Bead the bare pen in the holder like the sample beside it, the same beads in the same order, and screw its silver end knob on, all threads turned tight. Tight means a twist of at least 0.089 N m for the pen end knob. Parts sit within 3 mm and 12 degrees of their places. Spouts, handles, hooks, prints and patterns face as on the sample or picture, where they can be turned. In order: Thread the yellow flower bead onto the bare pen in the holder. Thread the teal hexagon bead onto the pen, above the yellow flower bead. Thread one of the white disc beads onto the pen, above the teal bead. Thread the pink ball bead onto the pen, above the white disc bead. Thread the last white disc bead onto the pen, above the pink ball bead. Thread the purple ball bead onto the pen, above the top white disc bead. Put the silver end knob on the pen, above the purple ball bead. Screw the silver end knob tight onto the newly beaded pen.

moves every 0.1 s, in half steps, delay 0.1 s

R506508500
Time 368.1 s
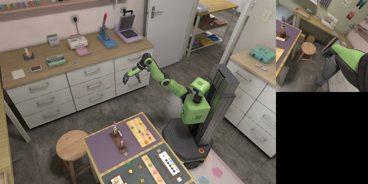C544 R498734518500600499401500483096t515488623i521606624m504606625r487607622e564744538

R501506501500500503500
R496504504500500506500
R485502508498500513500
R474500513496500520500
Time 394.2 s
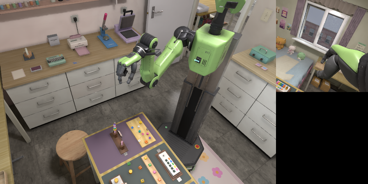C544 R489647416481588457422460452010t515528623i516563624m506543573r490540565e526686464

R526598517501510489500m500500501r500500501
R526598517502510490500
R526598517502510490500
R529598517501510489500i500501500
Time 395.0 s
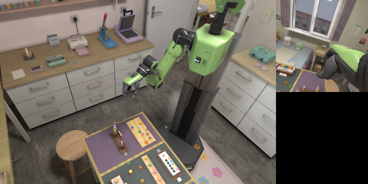C544 R496689432490591460410474464020t515522624i515571625m506543574r490540566e541713496

R529600520502510487500
R529600520502510487500
R530600521502510487500
R531598523502510487500
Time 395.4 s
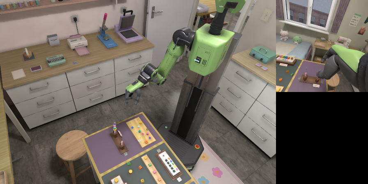C544 R499709440496592461406484471020t515522624i515571625m506543574r490540566e550719514

R531598526503508489500
R531596529503508489500
R534596531501508489500
R535592533501508489500
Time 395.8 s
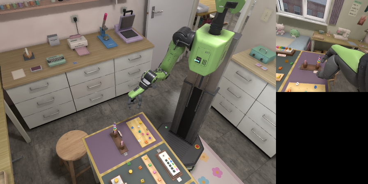C544 R504729449502592462403493476020t515522624i515571625m506543574r490540566e559719531

R534580531502508490500
R530564524503506492500
R525548515503504494500
R522534507
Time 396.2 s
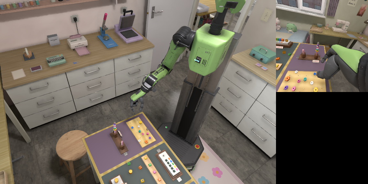C544 R508742457507593463402499480020t515522624i515571625m506543574r490540566e564717541

R518522500501502499500
R516514497
hold
hold
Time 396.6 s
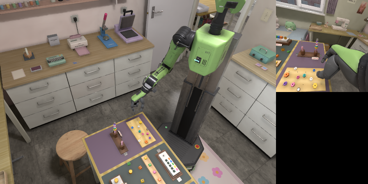C544 R509745459508593463402500481020t515522624i515571625m506543574r490540566e565716543

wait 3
R516518491500500500500
R520530493500496500500
R526548496501492501500
R531564499504490502500
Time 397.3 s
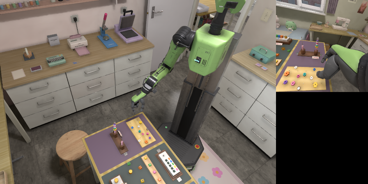C544 R510748459508593463402500479020t515522624i515571625m506543574r490540566e568716544

R535580500507486502500
R537588502508484503500
R533582500507486505500
R527570497506490503500
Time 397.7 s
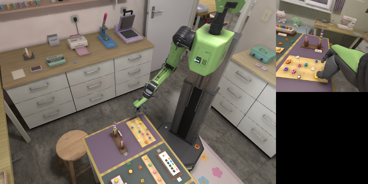C544 R515765461511594469405500468020t515522624i515571625m506543574r490540566e575717544

R521552497
R517536495501498501500
R513522494
R512512492
